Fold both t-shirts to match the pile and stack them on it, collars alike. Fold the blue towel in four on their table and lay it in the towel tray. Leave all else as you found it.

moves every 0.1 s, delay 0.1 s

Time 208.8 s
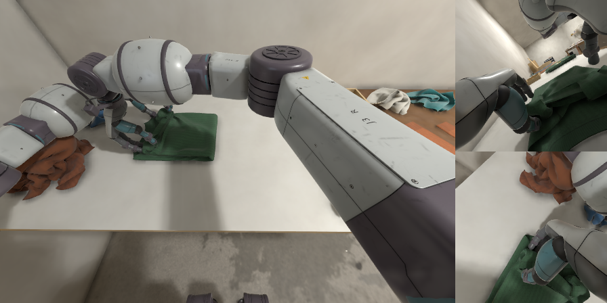C552 R422606344555584500417555504056t521520653i530596655m506596654e524537328 L425606392559580500420559497056t522480653i530404654m506404655e361568287 E500552

R497497500 L496497500
R497497500 L496497500
R496495500500500501500 L496495500500500501500
R495492500500500502500 L495492500500500502500
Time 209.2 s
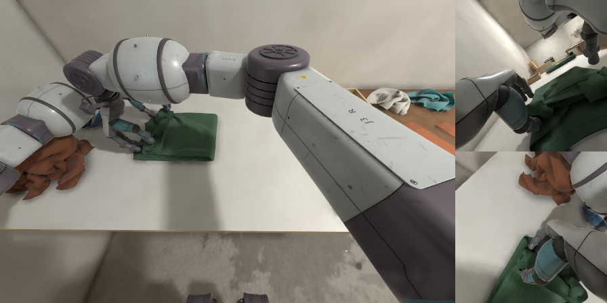C552 R420605344555584500416555504056t521520653i530596655m506596654e523537328 L423605392559581500419559497056t522480653i530404654m506404655e361568287 E500552

R492486500500500504500 L492486500500500504500
R489480499500500506500 L489480500500500506500
R488474499500500508500 L488474500500500509500
R493472500501503509500e512490504 L491472500500500510500
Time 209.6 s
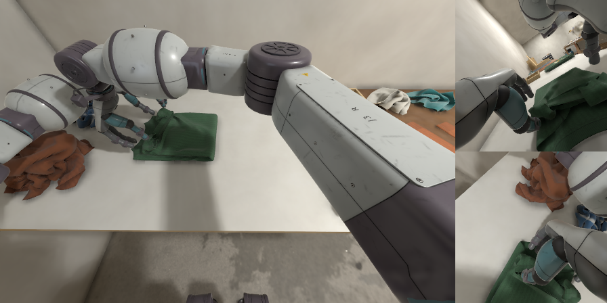C552 R416597344548588500412548504056t521520653i530596655m506596654e524535328 L419597392552585500415552496056t522480653i530404654m506404655e358562287 E500552

R500473500502508509500e521488505 L497473500500500509500e493477502
R507475500502512509500e526489506 L503476500500500509500
R513476500503513509500 L507475500500500509500
R518479499503513508500 L509478499500501509500
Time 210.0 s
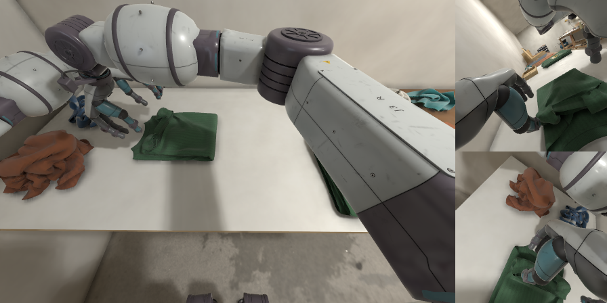C552 R416587344538593497409538516056t521520653i530596655m506596654e531530329 L419588392542591500409542497056t522480653i530404654m506404655e356555287 E500552

R523480498503513508500 L511478500500500508500
R528481498503513508500 L516480500500500508500
R535482498502513507500 L519482500500500508500
R540484497502512507500e552494499 L523483500500500508500e505484509
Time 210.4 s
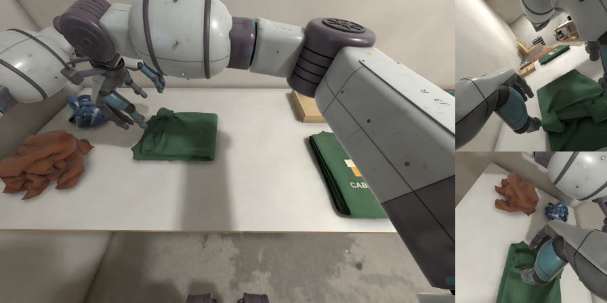C552 R428578343525597496411525537056t521520653i530596655m506596654e552528331 L424578392529596500404529497056t522480653i530404654m506404655e357548290 E500552

R543486497502511507500e553495497 L525486500500500508500
R545488497502510506500e555496494 L527487500500500508500
R545491497502510505500 L528490499500500507500
R545492497502509505500 L528491500500500505500
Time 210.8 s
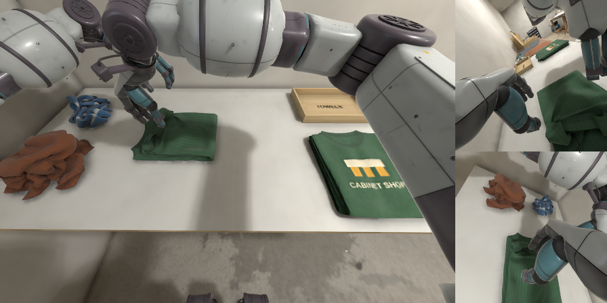C552 R446574342515599497415514551056t521520653i530596655m506596654e575527329 L435574392518598500402518496056t522480653i530404654m506404655e360543294 E500552

R545495496501508505500 L528495500500501505500
R546495497501508504500e549503486 L528495500500500505500
R546496498501507503500e549500483 L530495500500500505500e511492513
R546497497501507503500e548502481 L530496499501500504500e511492512
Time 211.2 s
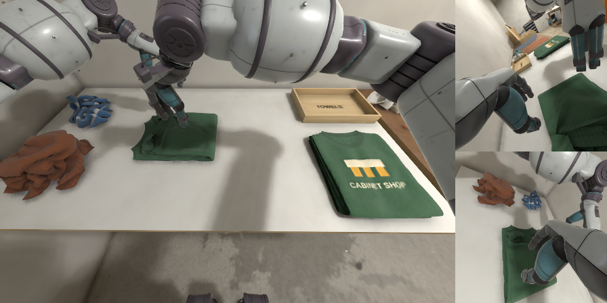C552 R464571340508600498421507561056t521520653i530596655m506596654e596528323 L446571392511599499401511497056t522480653i530404654m506404655e365540299 E500552

R546496497501507504500e548503478 L531495500501500504500e513492512
R544499497501506503500e546505477 L530499499500500504500e514495513
R541500498501505503500e542504477 L528499500500500503500e514495512
R536500498500504502500 L524499500500500503500
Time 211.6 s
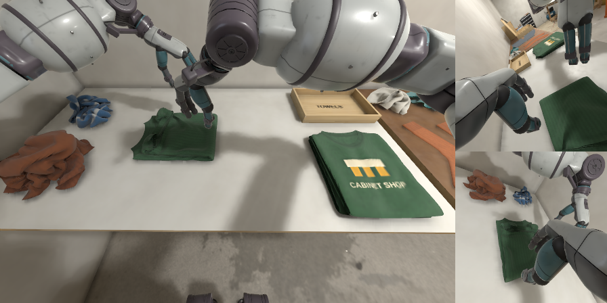C552 R480570339503600499426502567056t521520653i530596655m506596654e611529316 L457571392506600500400506497056t522480653i530404654m506404655e369538303 E500552

R529499498500504501500 L519499500
R521500498500503501500 L514500500500500501500
R514500500 L509501500500500501500
R508500500500501500500 L505500500
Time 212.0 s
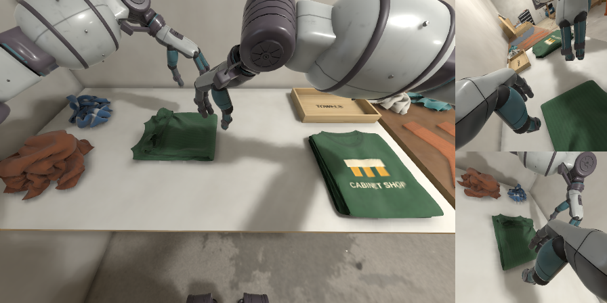C552 R492570339500600500430500571056t521520653i530596655m506596654e625531307 L465570392503600500400503497056t522480653i530404654m506404655e374536307 E500552

R503500500
L500500500
hold
hold
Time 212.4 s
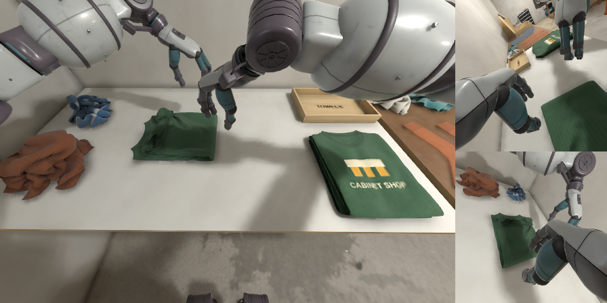C552 R493570339500600500430500571056t521520653i530596655m506596654e625531306 L465570392503600500400503497056t522480653i530404654m506404655e374536307 E500552

Rt500497500i500503500m500503500 Lt500503500i500497500m500497500
R500500500500502500500
R499500500500504500500 Lt500503500i500497500
R499500500500505500500 L501500500
R499501500500507500500 L501500500500501500500
